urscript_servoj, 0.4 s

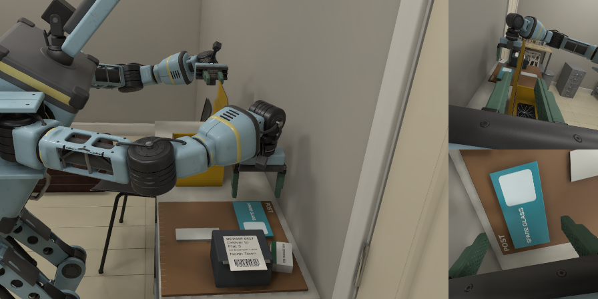R joints 121 34 -80 68 88 -100 -56, 630 -270 98, -1 1 -100, -100 2 1, 102. L joints 92 47 -43 78 149 -73 111, 578 205 242, -1 -100 0, -100 1 0, 34. Torso joints 371. Base. Camera 341 -1285 717, 17 88 -43, 99 -15 8
servoj([2.1050, 0.5976, -1.3917, 1.1839, 1.5274, -1.7474, -0.9687]) # right
rq_move(18) # right
servoj([1.6055, 0.8275, -0.7549, 1.3691, 2.5972, -1.2690, 1.9355]) # left
rq_move(177) # left
set_torso([0.371])
set_base([0.000, 0.000, 0.0000])

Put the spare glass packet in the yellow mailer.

servoj([2.0139, 0.6228, -1.3980, 1.2284, 1.4850, -1.6688, -0.9657]) # right
